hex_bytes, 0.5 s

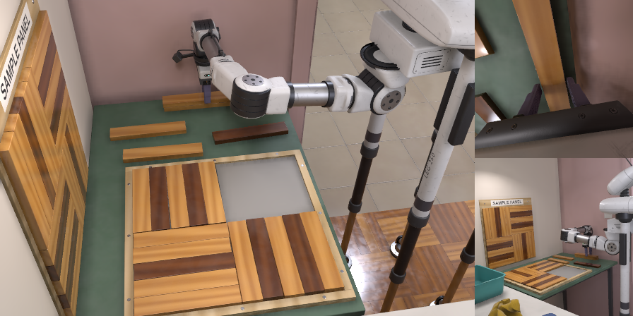R -98 937 1362, 0 100 0, -16 0 99, 50. Base. Camera 977, 0 67 75, 100 0 0

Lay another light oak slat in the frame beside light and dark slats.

7DF78A743800800800AD9800800800
